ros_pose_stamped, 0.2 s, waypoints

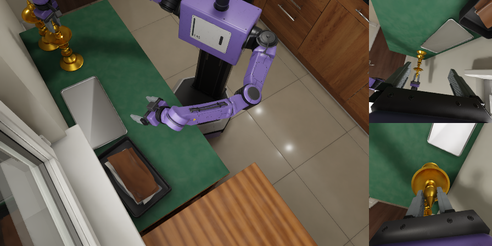R 471 -625 272, 0 0 -100, 100 4 0, 34. L 610 -63 259, -8 -81 -58, 100 -9 -1, 93. Base. Camera 1030 296 1335, -38 -15 -91, -49 87 7
right_pose: {position: {x: 0.4710, y: -0.6251, z: 0.2724}, orientation: {x: -0.691, y: -0.723, z: -0.002, w: 0.001}}
right_gripper: {position: 0.0337}
left_pose: {position: {x: 0.6100, y: -0.0633, z: 0.2589}, orientation: {x: 0.655, y: 0.600, z: -0.341, w: 0.307}}
left_gripper: {position: 0.0933}
base: {forward: 0.0000, left: 0.0000, turn_left: 0.000}

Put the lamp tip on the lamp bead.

right_pose: {position: {x: 0.4703, y: -0.6243, z: 0.2711}, orientation: {x: -0.809, y: -0.588, z: -0.003, w: 0.000}}
right_gripper: {position: 0.0233}
left_pose: {position: {x: 0.6099, y: -0.0628, z: 0.2590}, orientation: {x: 0.655, y: 0.600, z: -0.341, w: 0.308}}
